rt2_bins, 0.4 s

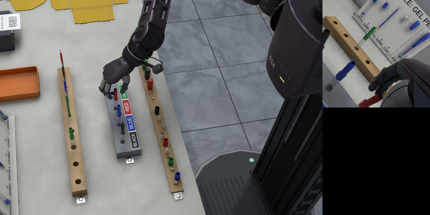R 513 -156 110, 4 0 -100, 98 17 4, 26, tips 13 20 105, 20 58 105, 5 58 105, -8 34 55, -18 33 50. Base. Camera 670 664 1146, -21 -57 -80, -96 27 6

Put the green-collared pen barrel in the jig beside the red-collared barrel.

0 132 131 149 127 128 125 174 128 128 128 128 128 128 128 128 128 128 128 128 128 128 128 128 128 128
